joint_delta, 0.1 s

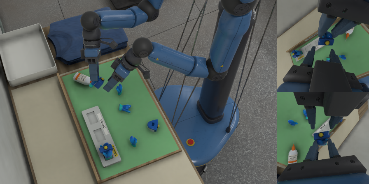R joints -18 18 101 27 -97 51, 545 39 197, 19 53 -83, 36 75 56, 33. L joints -22 -3 125 -9 -85 -24, 499 86 181, 60 -7 -80, -57 -74 -36, 50. Torso joints 725. Base. Camera 731 958 1403, -22 -53 -82, -92 39 -1

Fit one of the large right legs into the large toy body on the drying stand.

R499506483503508535468 L560482531538462446500 B500500500
